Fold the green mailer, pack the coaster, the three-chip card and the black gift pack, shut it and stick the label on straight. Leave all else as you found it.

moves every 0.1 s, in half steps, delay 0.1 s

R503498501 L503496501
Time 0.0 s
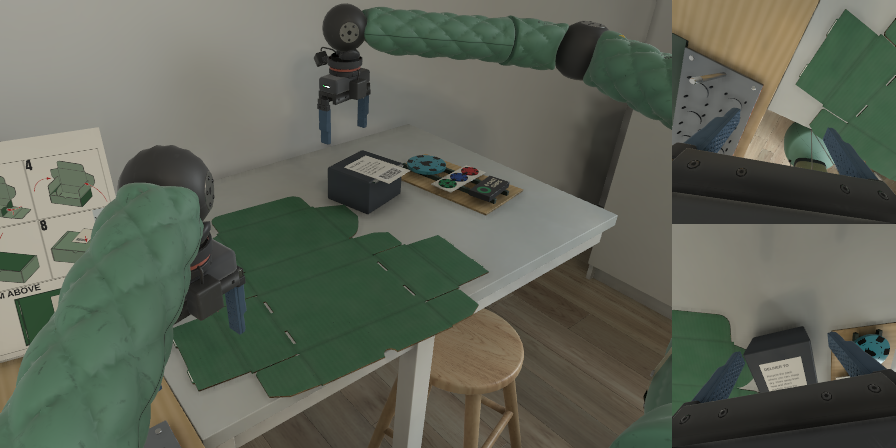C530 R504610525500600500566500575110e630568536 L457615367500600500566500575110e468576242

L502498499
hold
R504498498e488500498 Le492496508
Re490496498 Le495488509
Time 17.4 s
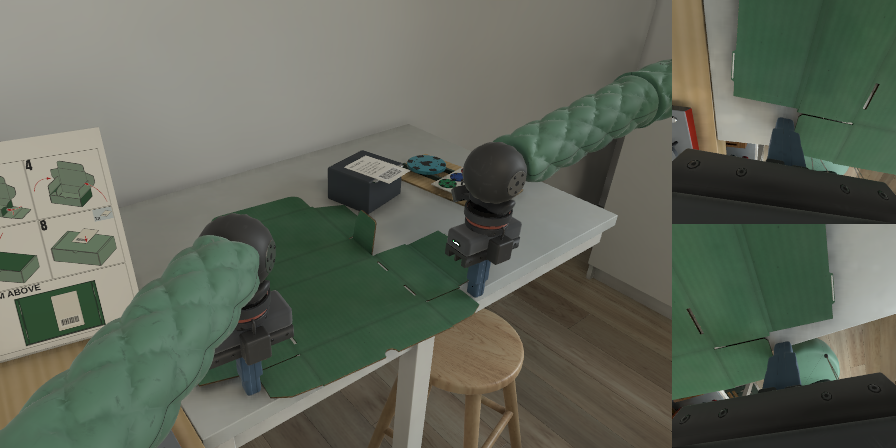C530 R555640426501600500587500549000e663566487 L471640378500600500587500550000e456564254

R493496495 L511494503
R495490496 L508488503
R495478496 L511478503
R495468494 L514468504
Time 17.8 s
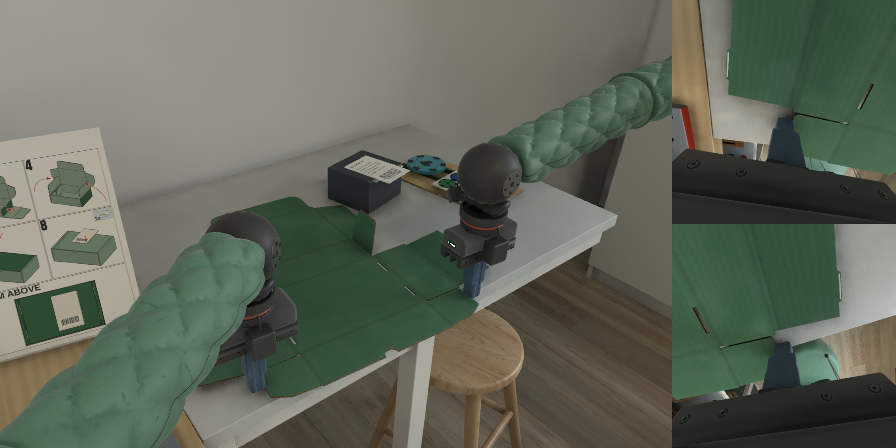C530 R553638425501600500587499550000e662566487 L471638378499600499586501550000e456563254

R490462489 L520462508
R485460488 L522460511
R478462484 L528462515
R479470486 L526470516
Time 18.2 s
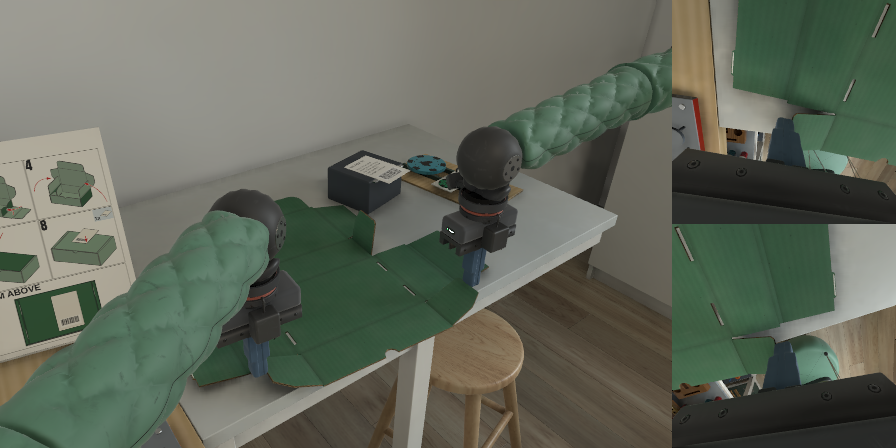C530 R551630424501600501587499550000e658563487 L474629379499600500586501551000e455561255

R499484498e498494501 L505486502
R524504512e526500502 L480506488
R534526518e539510502 L470526482
R533542516 L476540484
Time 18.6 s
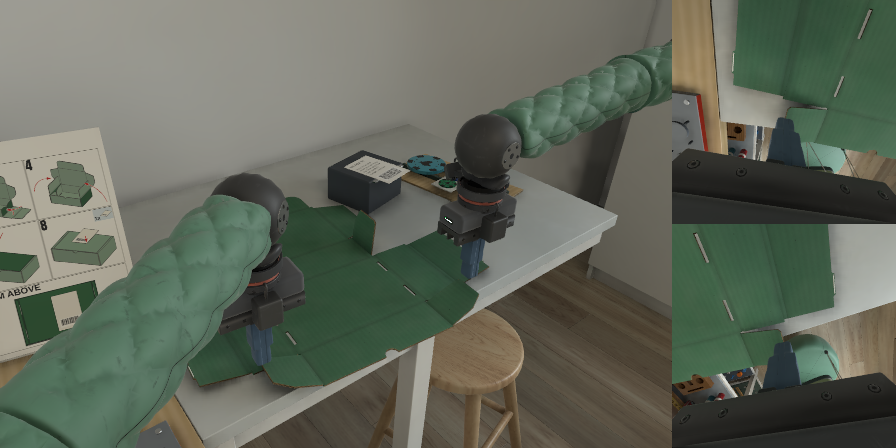C530 R553630425501600500587500550000e663562487 L472630378500600500586500550000e456561253

R521546509 L487544489
R503538501 L499538498
R490520494 L513520507
R483502489 L519500510
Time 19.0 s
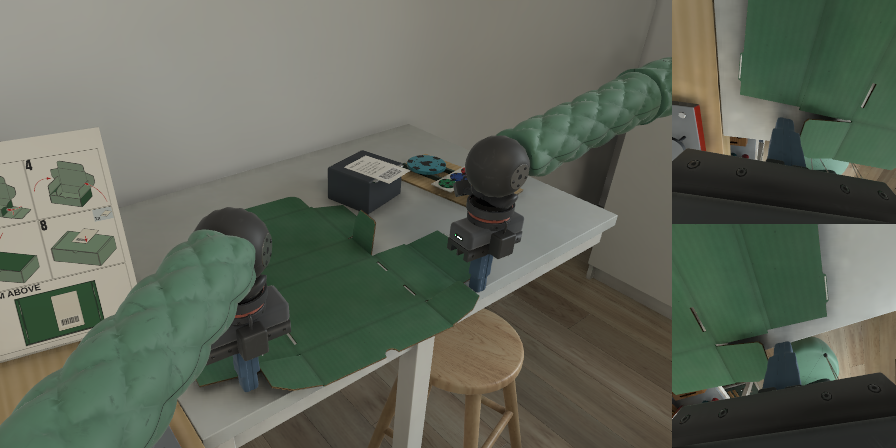C530 R555639426500600500587500550000e664566487 L470639377500600500586500550000e456564253

R485484490 L518482509e496496522
R489470492 L517468507
R488462490e476484501 L521462509
R482462487 L525464514
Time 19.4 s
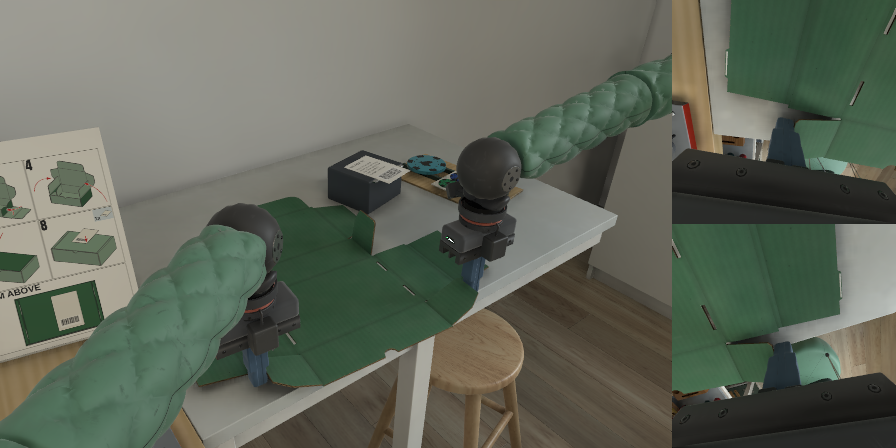C530 R552635424500600500587500550000e660564487 L473635379500600500586500550000e456562255

R470464482 L535464520
R460470476499498503500 L543468525501500497500
R454480472492500515500 L551480528508502485500
R451490471484500529500 L553490528516500471500
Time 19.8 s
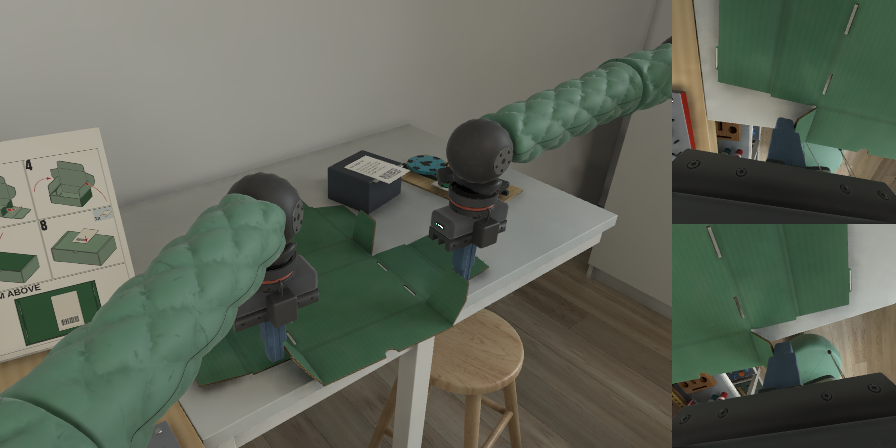C530 R544628420498600499586502550000e653564486 L480628383502600501586498550000e455562259

R459502474478500539500 L550500526522500464500
R466512477477500542500e548546493 L543510522522500461500e509532482
R468524478482500534500 L540524520521500466500
R466532479486500525500 L538532521516500476500
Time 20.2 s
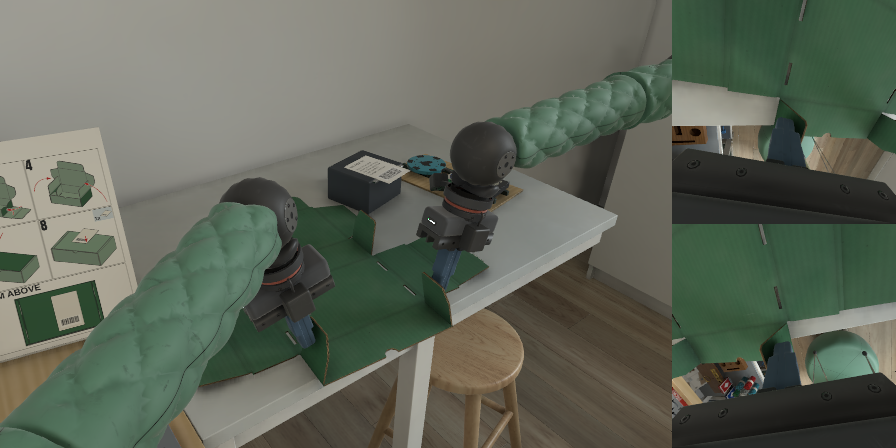C530 R535630415472595484582533547000e661572485 L490630388528595516582467547000e457568254

R462530475491500514500 L539530522509500486500
R461520478 L539520522
R474512484499500503500 L531512515
R491508491 L517506507
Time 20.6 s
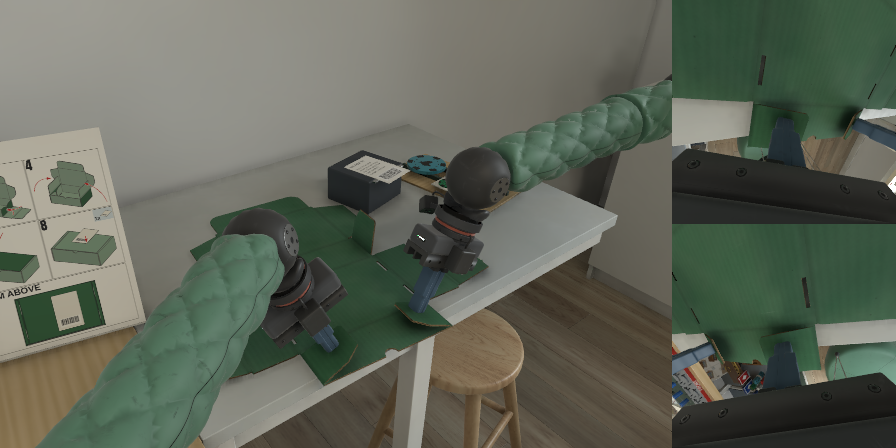C530 R527636410464591479579542546000e656579482 L498636393536591521578458545000e458574258

R516496505 L492494493
R536484517 L471482479
R551466528e548474513 L456466471
R553454528e550466514 L451454471
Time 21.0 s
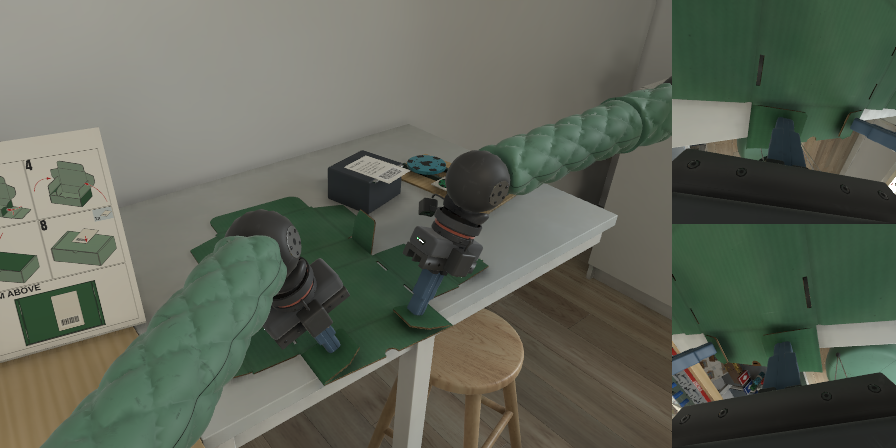C530 R532633413463591479578542545000e664576484 L493633390536591521579458545000e458571253

R546464528e546476510 L456464476
R536480526e539486506 L464480478500504500500
R516492535e522490502 L478496484501524506500e496492509
R493496547501500497500 L491500491504548516500
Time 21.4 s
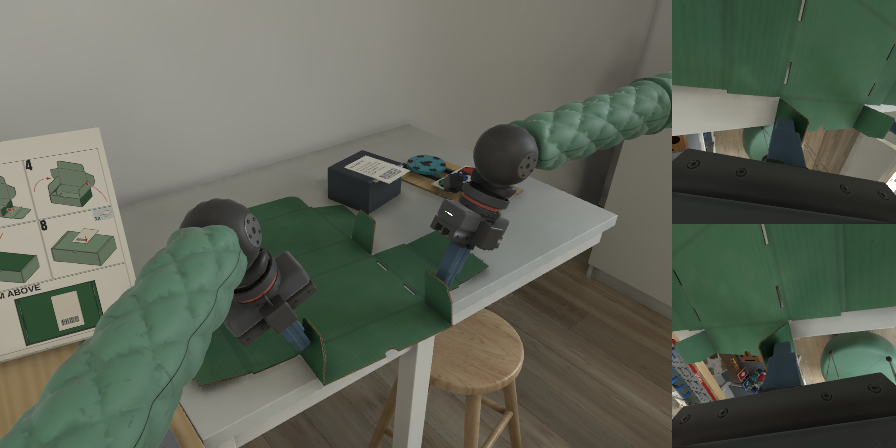C530 R540628418463590479578543546000e673571486 L485628385537591520580458542000e458567249

R474498554503500494500 L496502493504564520500
R462500552509500486500 L496502493505570522500
R449502540516500474500 L495502491505572522500
R438504524521500462500e355470490 L497502490505572522500e494490535
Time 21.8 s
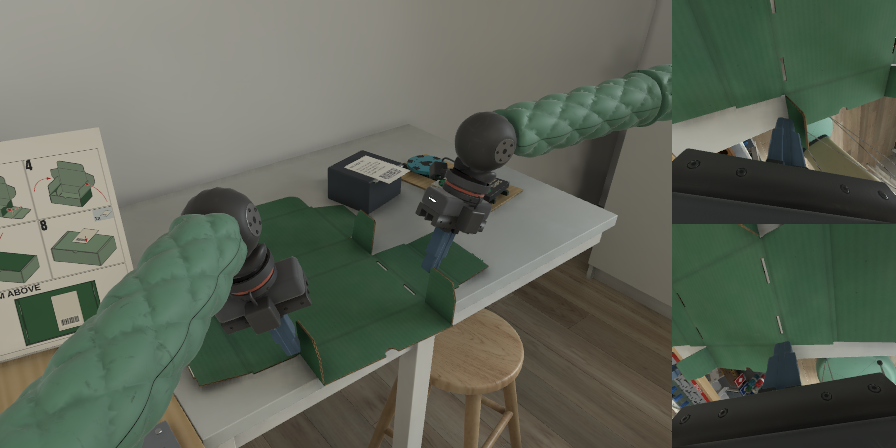C530 R533629430471594483581534547000e662568486 L483629384529595508596471497000e457566254

R431506511525500457500 L495500491506574524500e493486531
R429506503524500460500 L494500489506574524500e495490525
R429508490516500478500 L495502491505572522500e497494520
R428508479 L497500490505570522500e498494517
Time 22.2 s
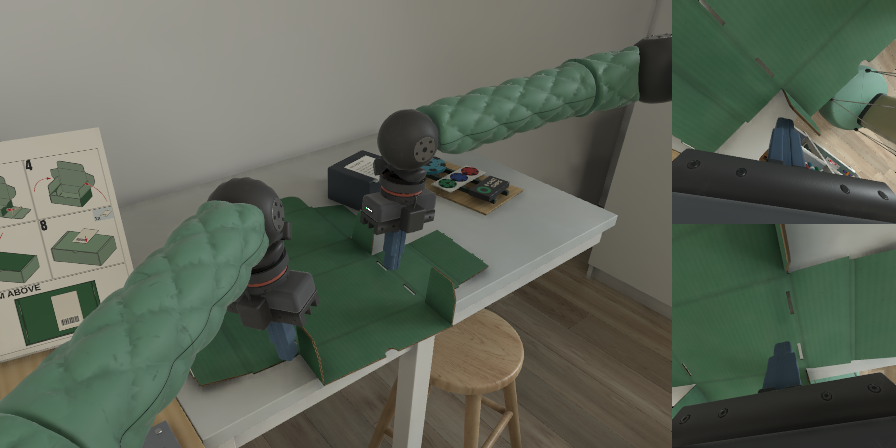C530 R517631432499600498586502550000e632562481 L482631382514599500582488444000e456563258

R440510477502500499500 L499498494506564520500e498496510
R456508480 L500500496504552516500
R478502489 L501498497503528510500
hold
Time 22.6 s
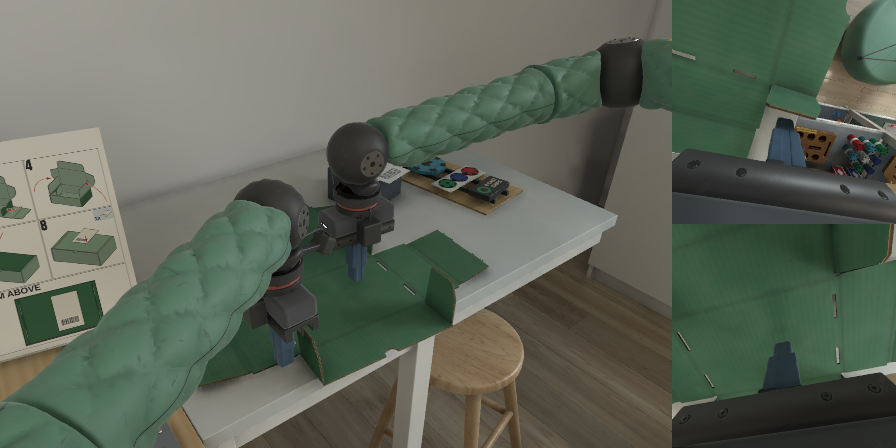C530 R505633428501600500586500550000e620563476 L481631381501600500551500414000e455561258

L502498499500502500500
hold
hold
hold
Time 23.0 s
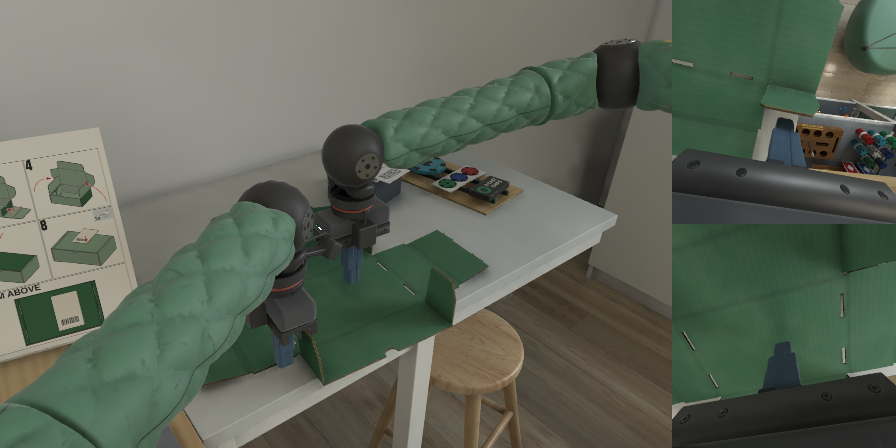C530 R504633427500600500586500550000e620564476 L481631381500600500550500413000e455561257

hold
R504496498 L504494500
R504494498
R504494500 L504494500
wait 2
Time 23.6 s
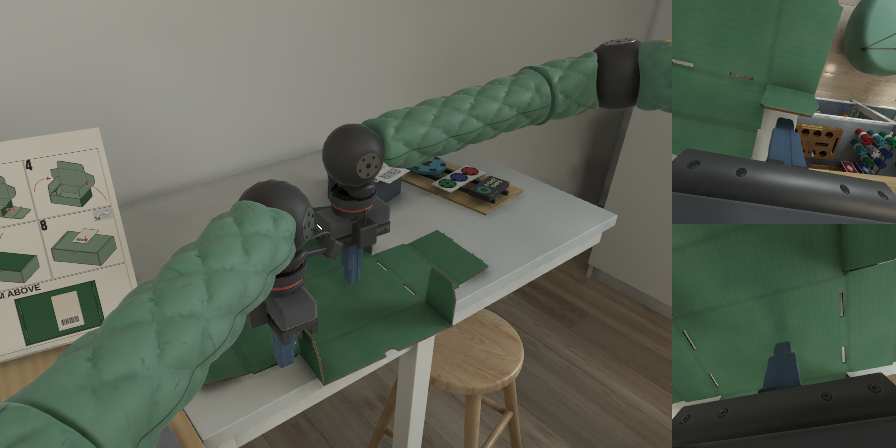C530 R505633427500600500586500550000e621563477 L481631381500600500550500413000e455561257

hold
R498512501500500500540 L502498499500500500540
R494526501500500500540 L502498499500500500540
R496524500500500500540 L502496499500500500540
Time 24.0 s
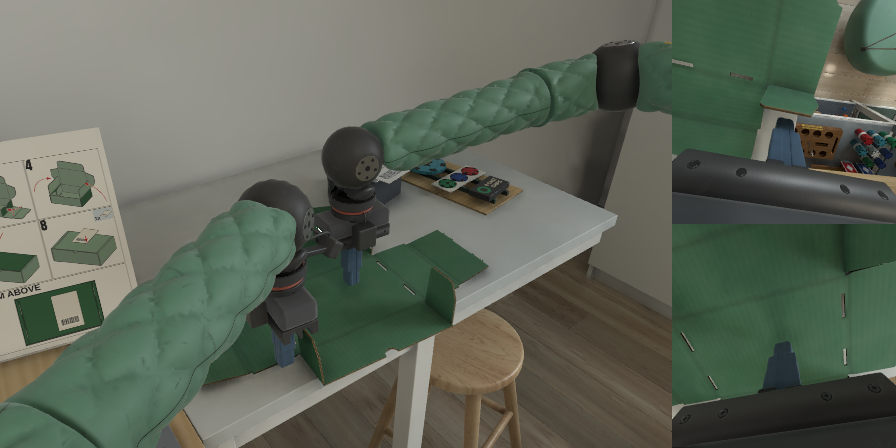C530 R504636427500600500586500550015e620565476 L481631380500600500550500413019e455561257

R499512503501500502540 L505496502500500500540
R503508501501498502540 L518500509500498500540
R504510500500500500526 L532504517500498500528
R504514498500500500500 L535504520
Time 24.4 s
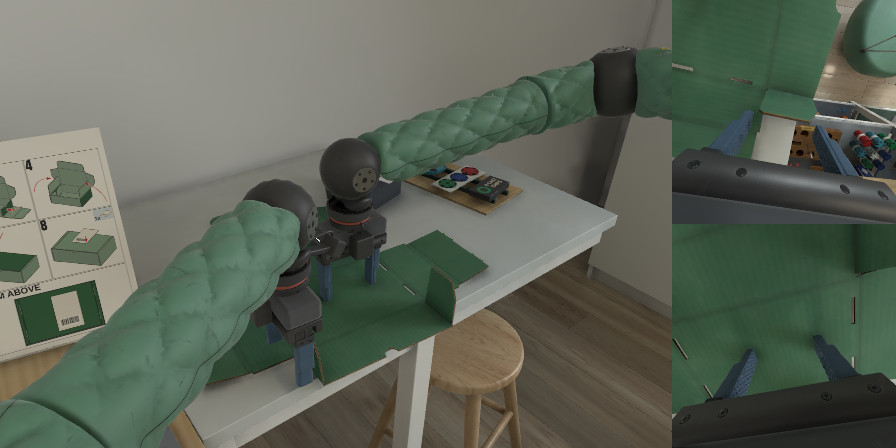C530 R504639428500600500586500551080e620567475 L484632382501600500551500414086e455562260

R502518499 L531502520
R502520499 L513502520e499504532
L498498522
L491486518
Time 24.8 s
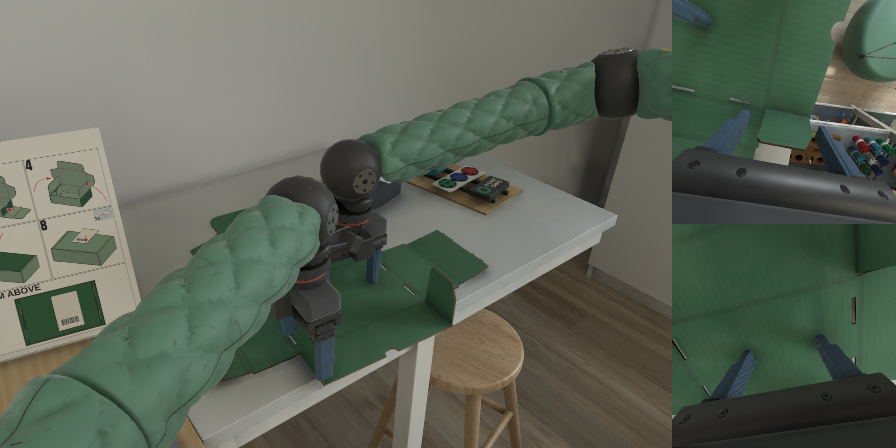C530 R504639428500600500586500551080e620567475 L487632387501600500551500414086e455563265

L492474515
L490468516
L487466523
L483466532501500502500
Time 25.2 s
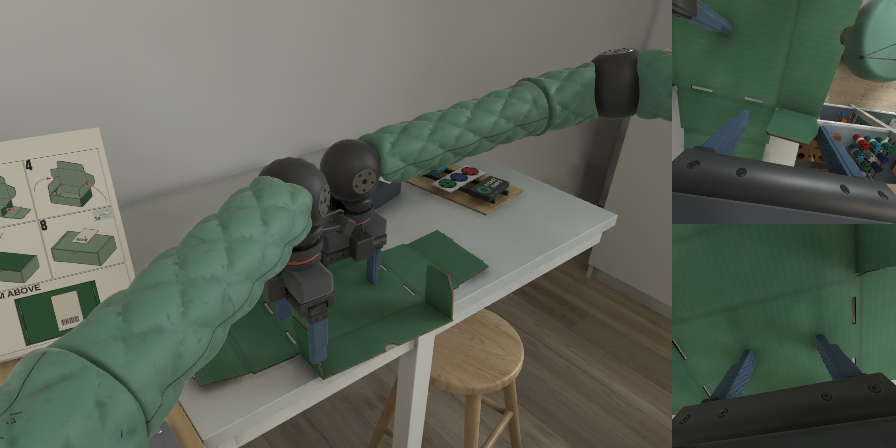C530 R504639428500600500586500550080e619567475 L485626390501600500551499414088e455561268

R501498502 L506504495500500500500
R504498503500500500500
hold
hold
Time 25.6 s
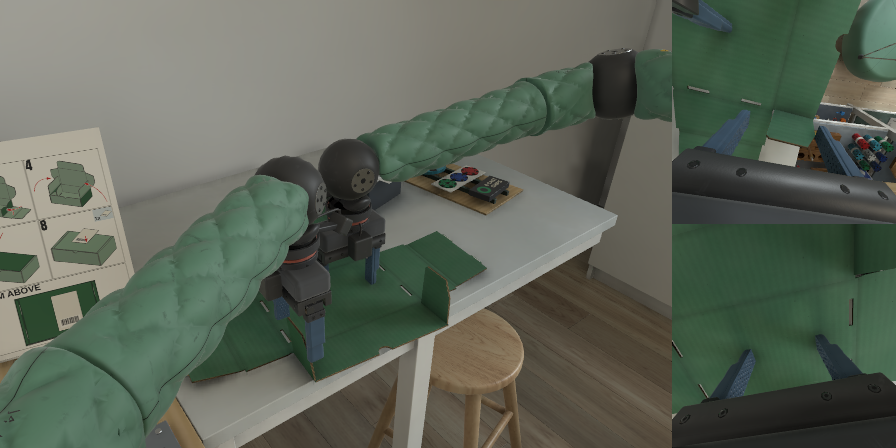C530 R503639428500600500586500551080e620567475 L485628390501600500551499414087e455562268

hold
hold
R504502498
R504506498
R504510498
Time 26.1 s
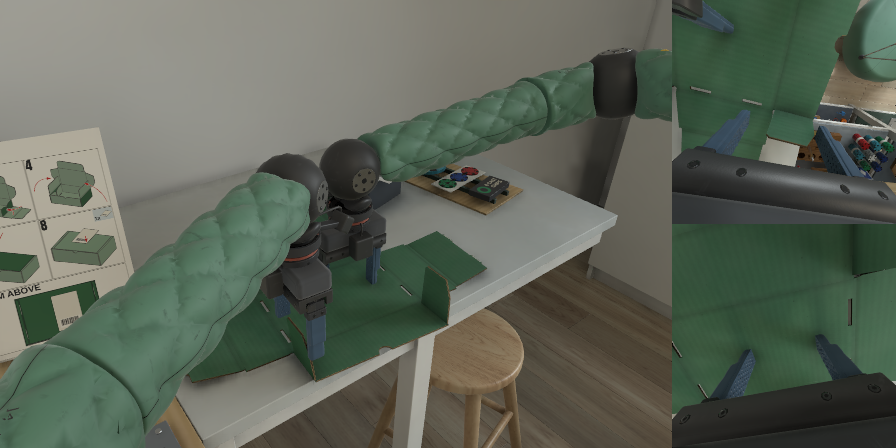C530 R503639428500600500586500550080e620567475 L485627389501600500551499414086e455561267

R504514498
hold
hold
L491498505501502502500
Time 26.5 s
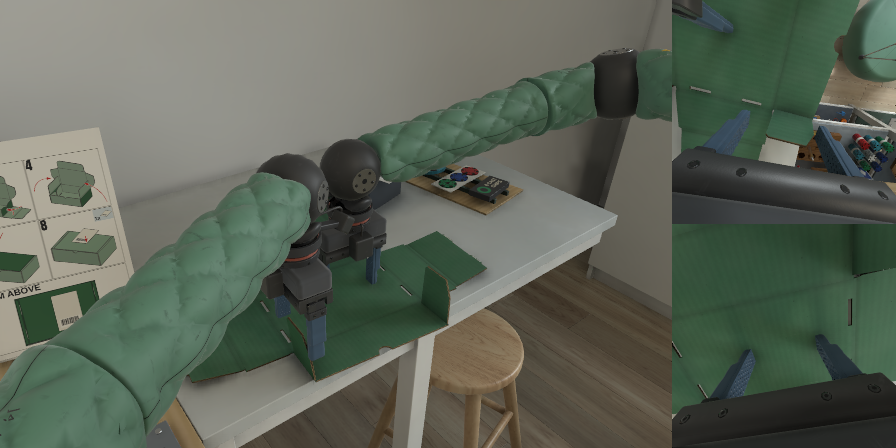C530 R503639428500600500586500550080e620567475 L485627389501600500551499414086e455562267

L484498508502506504500
L484488513
L488478520
L485476528
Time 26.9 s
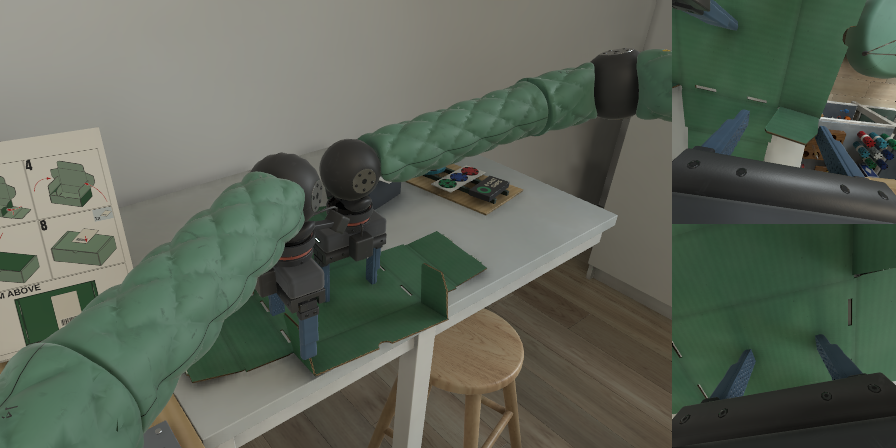C530 R503639428500600500586500550080e620567475 L482626391500600500548500412088e455561269

L482478534
L480480540
L479486545
L478494548e502496546
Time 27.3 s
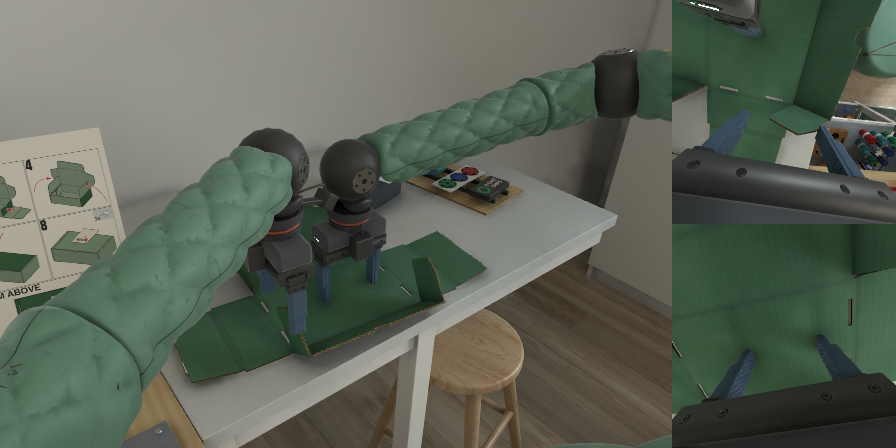C530 R503639428500600500586500550080e620567475 L478621400501600499548499412088e454559276

L477500546
L479506542
L483510536
L487510527
